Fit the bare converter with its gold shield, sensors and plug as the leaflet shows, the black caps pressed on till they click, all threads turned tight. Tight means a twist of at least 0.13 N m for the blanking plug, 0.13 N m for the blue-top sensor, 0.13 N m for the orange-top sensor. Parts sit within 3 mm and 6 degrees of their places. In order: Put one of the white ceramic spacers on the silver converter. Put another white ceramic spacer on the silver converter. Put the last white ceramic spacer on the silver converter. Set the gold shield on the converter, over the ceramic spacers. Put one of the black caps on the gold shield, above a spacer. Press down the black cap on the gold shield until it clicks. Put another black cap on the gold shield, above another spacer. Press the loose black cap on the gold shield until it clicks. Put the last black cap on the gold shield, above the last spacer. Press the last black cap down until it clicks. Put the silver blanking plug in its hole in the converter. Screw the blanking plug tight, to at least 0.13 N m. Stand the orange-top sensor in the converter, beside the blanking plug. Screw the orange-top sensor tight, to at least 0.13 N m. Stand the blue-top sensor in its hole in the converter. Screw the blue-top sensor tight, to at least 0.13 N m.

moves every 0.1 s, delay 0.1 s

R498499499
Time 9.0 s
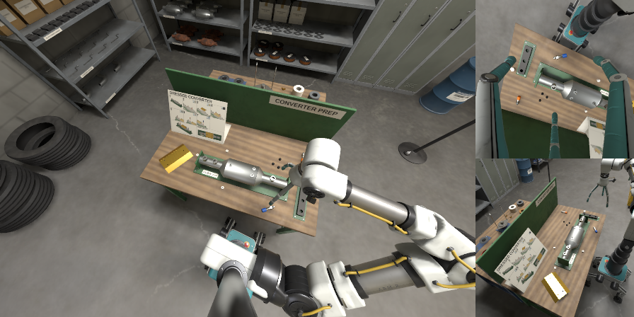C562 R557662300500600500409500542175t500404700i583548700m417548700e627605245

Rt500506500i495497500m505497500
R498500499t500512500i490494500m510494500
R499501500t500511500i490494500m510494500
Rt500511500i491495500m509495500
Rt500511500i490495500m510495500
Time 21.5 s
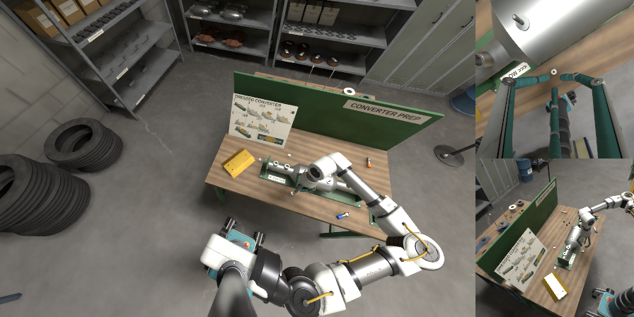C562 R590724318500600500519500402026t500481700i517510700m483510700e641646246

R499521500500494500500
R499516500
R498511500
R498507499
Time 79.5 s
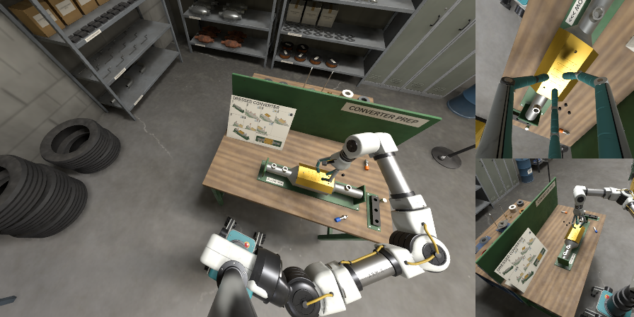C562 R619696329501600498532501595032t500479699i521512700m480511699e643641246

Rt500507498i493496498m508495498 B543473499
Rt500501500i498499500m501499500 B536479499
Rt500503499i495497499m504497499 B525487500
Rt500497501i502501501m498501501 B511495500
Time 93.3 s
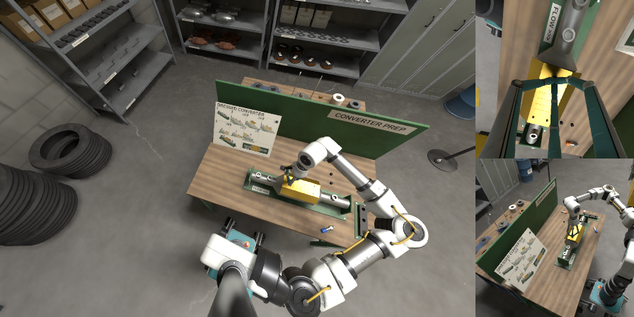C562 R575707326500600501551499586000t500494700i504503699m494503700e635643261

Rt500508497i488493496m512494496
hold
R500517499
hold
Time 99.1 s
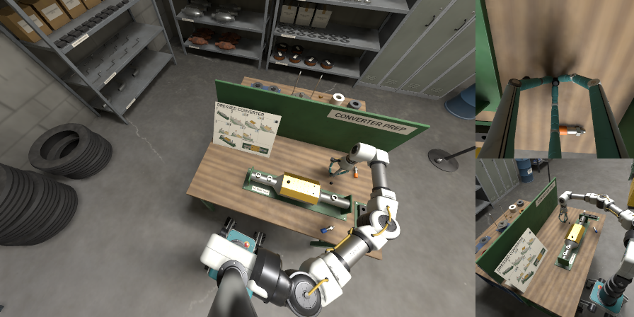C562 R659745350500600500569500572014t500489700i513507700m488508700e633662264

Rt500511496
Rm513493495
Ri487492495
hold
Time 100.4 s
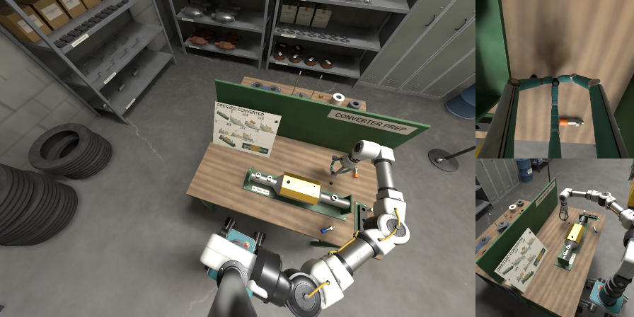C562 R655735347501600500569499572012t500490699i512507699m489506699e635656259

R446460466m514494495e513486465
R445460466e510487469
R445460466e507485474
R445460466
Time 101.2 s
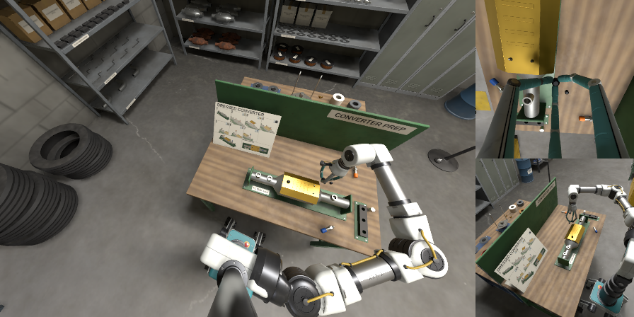C562 R621709327501600501569499572012t500490699i512507699m489507699e642646241

R472484482
R480493488
R488499493
R493502496
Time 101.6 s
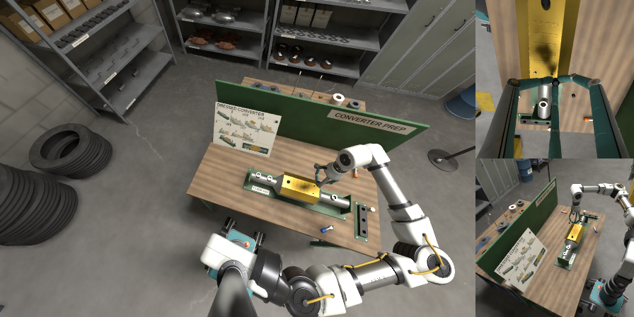C562 R611703321501600500569499572012t500490699i512507699m489507699e642644239

R497503498
R498503499
hold
hold
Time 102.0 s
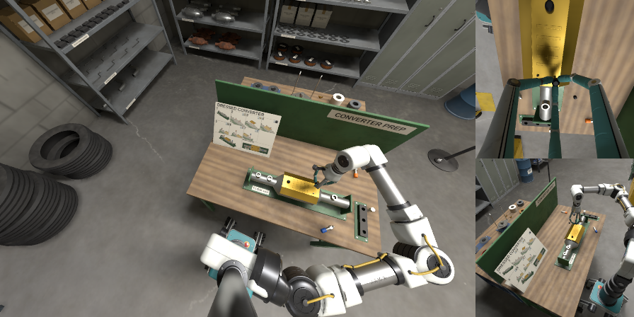C562 R610704320500600500569500572012t500490699i512507699m489507699e642645238

hold
Ri485493494m513492494
hold
hold
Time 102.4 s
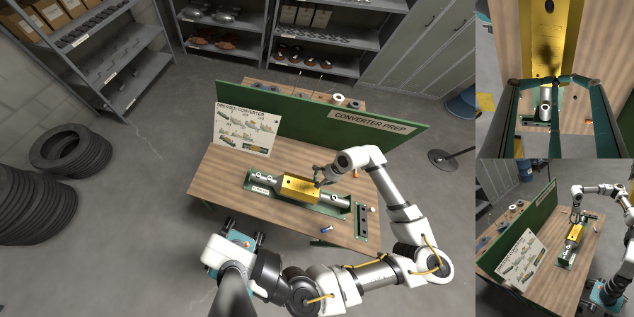C562 R610704320500600500569500572011t500490699i512507699m489507699e642645239

R499506498501500501500
R499512497
R499515497m514494495
R499514498
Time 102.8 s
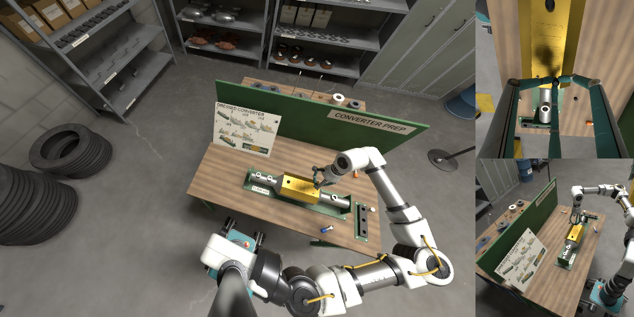C562 R610707319500600501569500572011t500490699i512507699m489506699e643646238

R498511499
R498508499t500506498i489494496m510495496
R498504500t500502499i496498499m503498499
Rt500499500i500501500m499500500
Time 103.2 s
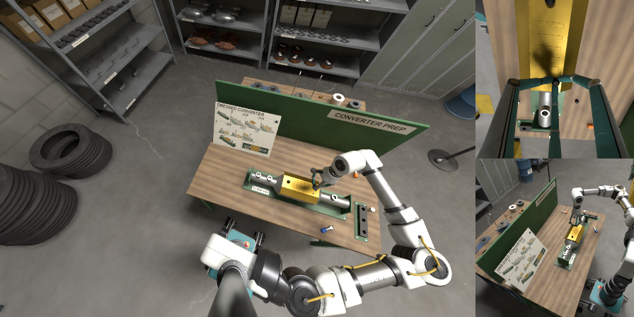C562 R610711319499600501569500572012t500490699i512507699m489507699e643647237

Rt500499500i501501500m499501500
Rt500498500i502501500m499501500
Rt500498500i502501500m498501500
Rt500494500i505503500m496503500
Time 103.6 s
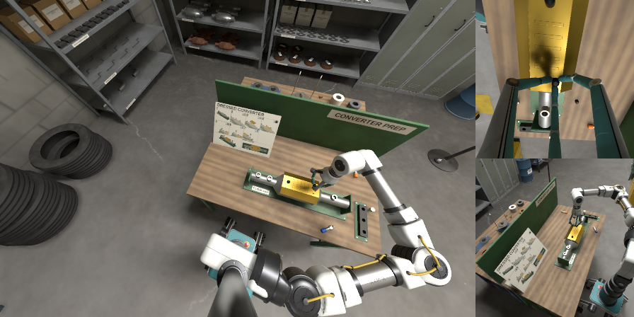C562 R610711319499600501569500572016t500487699i513508699m487508699e643648237

Rt500494500i506503500m494503500
Rt500495501i506503501m494503501
Rt500497501m495502501
Ri501500501m498501501
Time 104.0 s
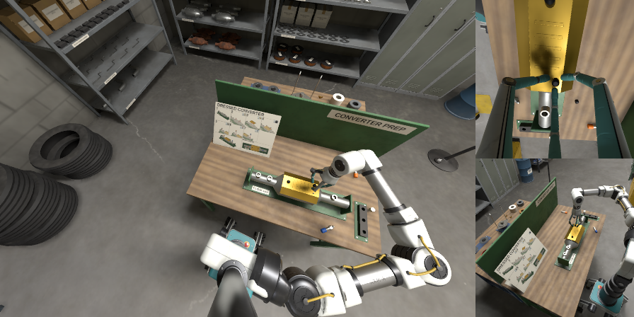C562 R610711319499600501569500572029t500481699i519511699m481511699e643648237

R499500499t500502499i497498499m503498499
Rt500507498i491494497m509495497
Rt500510497i487492496m513492496
Rt500496501i502501501m498501501
Rt500492502i505504502m494504503
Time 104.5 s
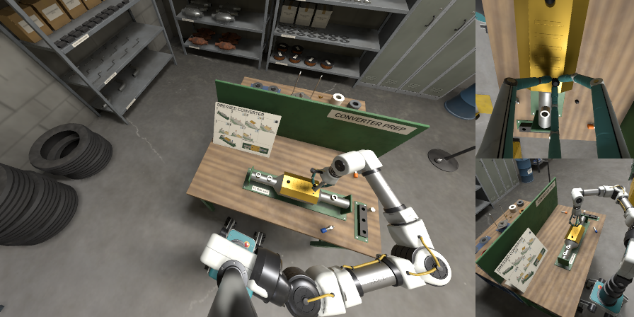C562 R610711319499600501569500572014t500488697i513507697m488506697e643648237

Rt500492502i506504502m493504503
Ri504503502
R499497500t500497501
R499493500m497502501
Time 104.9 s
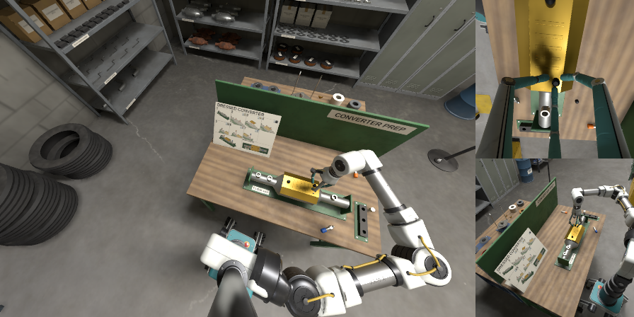C562 R610711319499600501569500572027t500479699i518510699m484509699e643648237

R499488500t500501500
R499485501500500499500i499499500m501500500
R499486501i498499499
R499491501
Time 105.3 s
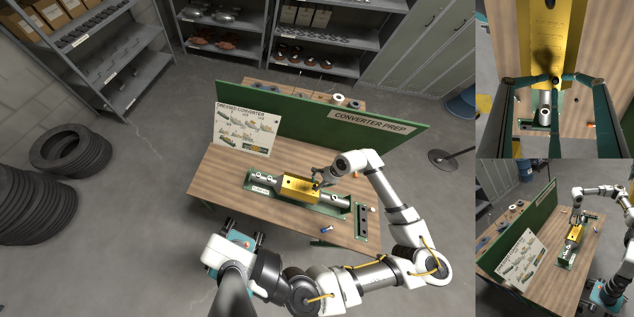C562 R610708319500600501569500572030t500479700i519511700m481511700e643647237

Rt500501500
hold
Rt500506500i496497500m505497500
hold
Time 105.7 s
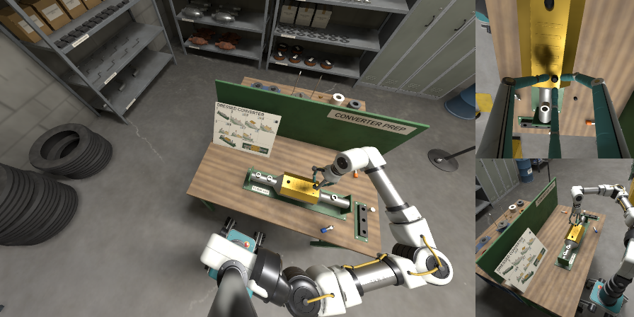C562 R610707320500600501569499572027t500480700i517510700m482510700e643646238

Rt500506500i496497500m505497500
Rt500506500i496498500m505497500
Rt500506500i496498500m505497500
Rt500506500i496498500m505497500
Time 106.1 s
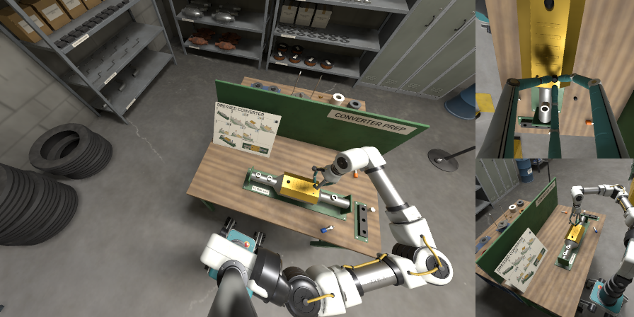C562 R610707320500600501569499572013t500488700i512507700m489507700e643646238

Rt500506500i496497500m505497500
Rt500505500i496497500m505497500
R499500500i496498500m504497499
R499502500i495497500
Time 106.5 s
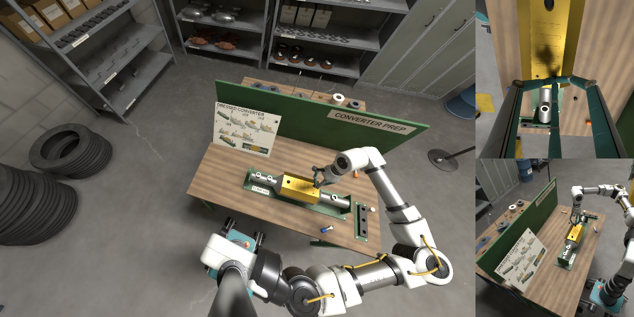C562 R610707320500600501569499572001t500495700i507504700m494504701e643646238

R499504500t500506498i494497498m507495497
R498506499t500507497i494497497m508495496
R498508499t500510496i491495495m512493495
R499511500499500500500
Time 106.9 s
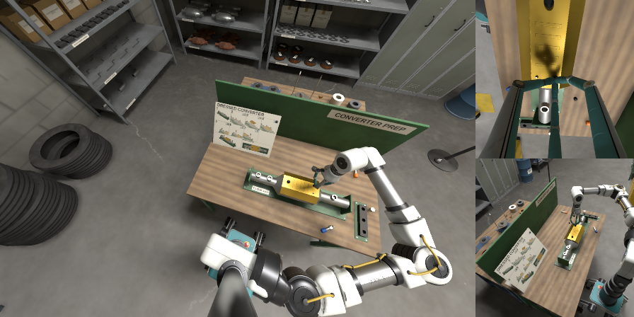C562 R610707320500600501569499572000t500495700i506504700m495504700e643646238

R499514500
R499517500e501504498
R499518500
hold
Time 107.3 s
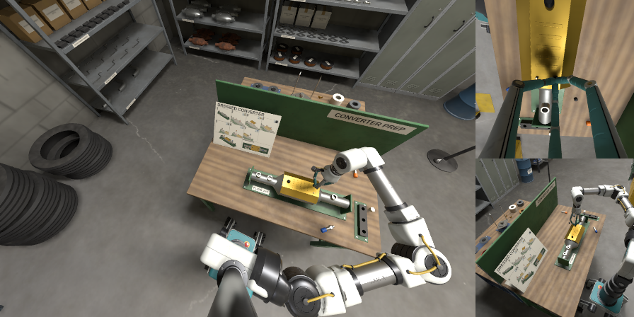C562 R611708321500600501569499572000t500496699i506504699m495505700e644647239

hold
hold
R500512500
R500506500t500503499i496496498m506495498
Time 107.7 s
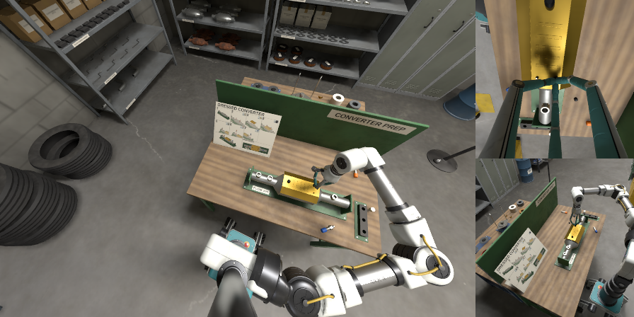C562 R611707321500600501569499572000t500496699i506505699m495505699e644646239

R500501500t500492500i505501500m496501499
R500494500t500485500i511505500m489505500
R504484501t500484501i511506501m487506501
R510476503t500490501m492504501
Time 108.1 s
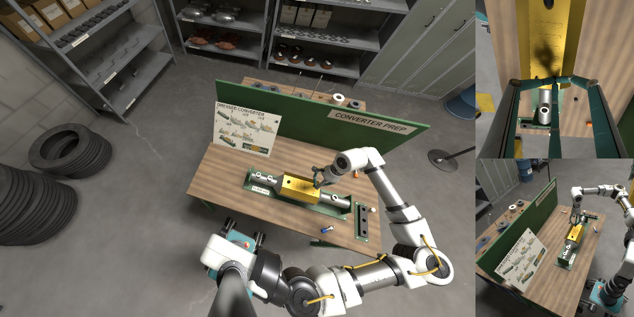C562 R610707319500600500569500572011t500488699i511506699m490506699e643645238

R524489508t500498500
R538511513
R550528517t500501500
R555537518
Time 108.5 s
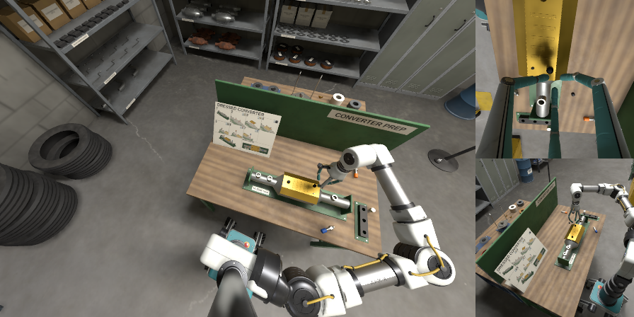C562 R617704322500600500569500572027t500480699i517510699m483510700e643645238

R556539519
R556540519e499514507
R555539519e498513511
R554537518e496512515
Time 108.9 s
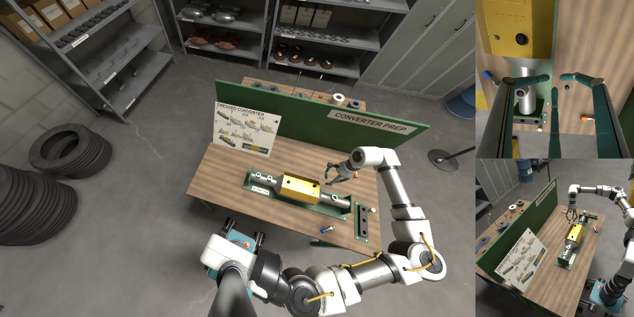C562 R635717328499600499569501572027t500480699i517510699m483510700e642650240

R545534514
R534529511
R521524507
R512518504
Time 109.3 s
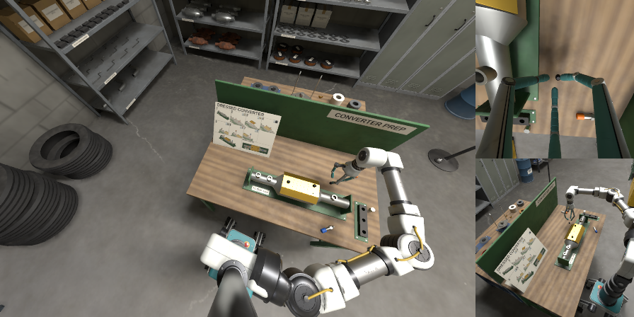C562 R651729334499600499569501572027t500480699i517510699m483510700e641654245

R505513502
R501508500
R499505499
R499503499
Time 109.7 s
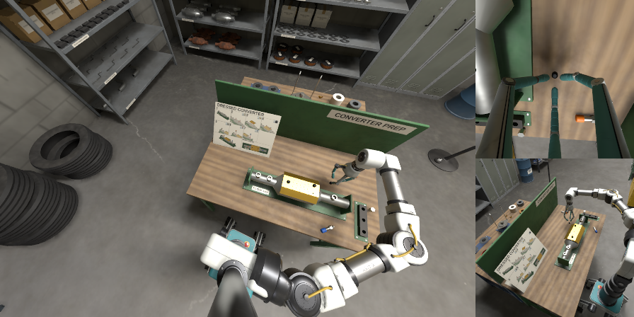C562 R655735335500600500569500573027t500480699i517510699m483510700e641656247

hold
hold
hold
R498509499
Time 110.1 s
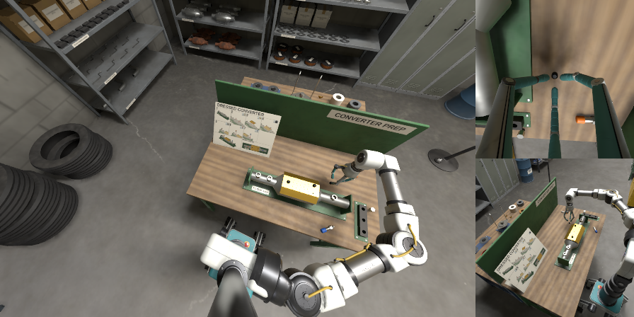C562 R655736335500600500569500572027t500480699i517510699m483510700e641657246

R498519499
R498524499
R499522500
R499517499
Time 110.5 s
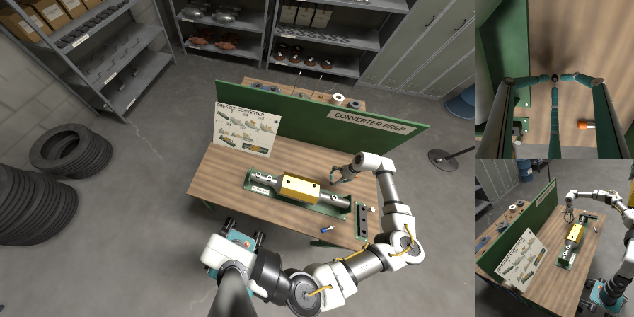C562 R655742335500600500569500572027t500480699i517510699m483510700e640659247

R498511499
R498506499
hold
hold
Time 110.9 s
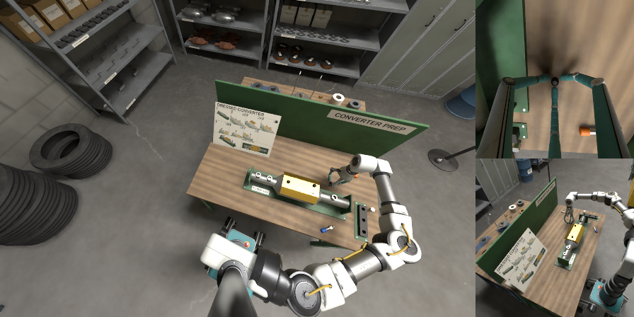C562 R655746335500600500569500572027t500480699i517510699m483510700e640661247

Rt500502500i498499500m503499500
Rt500505500i496498500m504498500
Rm504497500
Rt500505500i496498500m504497500
Rt500505500i496498500m504498500
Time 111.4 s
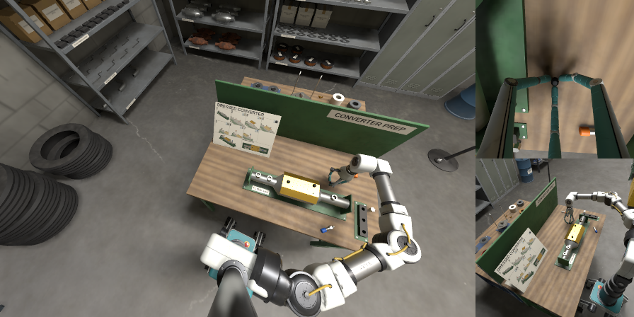C562 R655746335500600500569500572019t500485699i514508699m486508699e640661247

Rt500505500i496498500m504498500
Rt500502499i498498499m503498499
Rt500505498i492495497m508495497
Rt500509496i487492494m513492494
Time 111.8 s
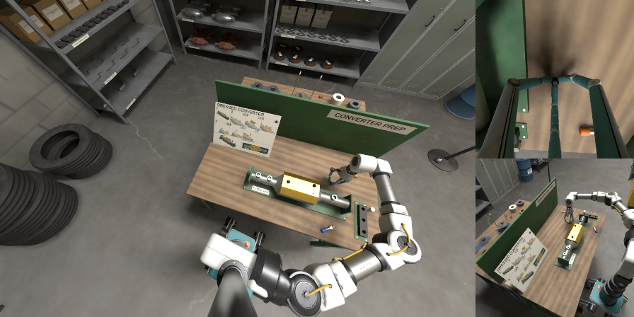C562 R655746335500600500569500572014t500488700i512508700m488507700e640661247

Rt500510496i486492494m514492494
Ri487493495
hold
Rm512492495
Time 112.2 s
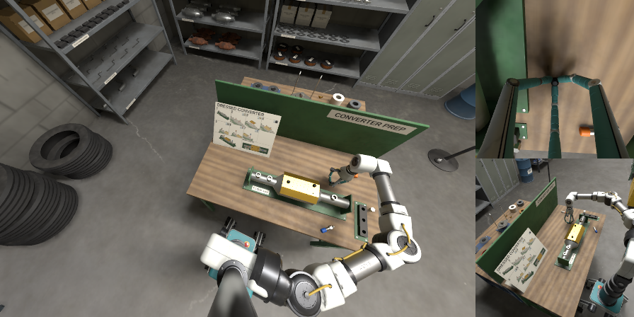C562 R655746335500600500569500572012t500488699i511507699m489506699e640661247

Ri488492495
hold
hold
R498486499
